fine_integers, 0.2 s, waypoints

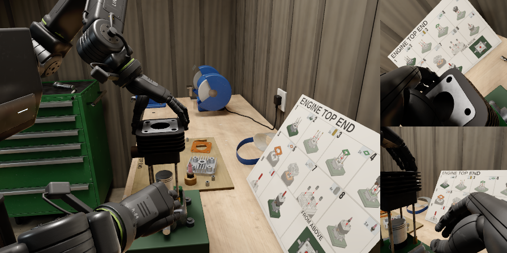R 482 -99 175, -18 76 -63, 79 49 36, 11, tips 13 27 105, 18 51 105, 3 51 105, -10 52 102, -23 53 92. L 456 41 255, 0 0 -100, -96 -26 0, 81, tips 13 9 103, 18 -96 99, 4 -96 102, -11 -96 99, -24 -90 84. Base. Camera 625 -479 462, -18 92 -35, 98 18 -4
48201,-9888,17464,-10074,-22169,-9240,1080,1266,2743,10454,1760,5086,10537,343,5080,10515,-1045,5151,10238,-2323,5314,9160,45560,4116,25465,24954,-19052,-8,8060,1288,889,10306,1798,-9613,9928,364,-9609,10204,-1069,-9637,9871,-2394,-8951,8448,0,0,0

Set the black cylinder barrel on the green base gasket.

48154,-9899,17489,-10078,-22183,-9233,1085,1270,2738,10458,1758,5146,10579,344,5085,10520,-1047,5144,10240,-2312,5362,9165,45518,4153,25109,24965,-19064,-7,7744,1192,-3410,10107,1791,-7260,10433,398,-7714,10402,-1044,-8581,10172,-2388,-8956,8444,-5,2,-2
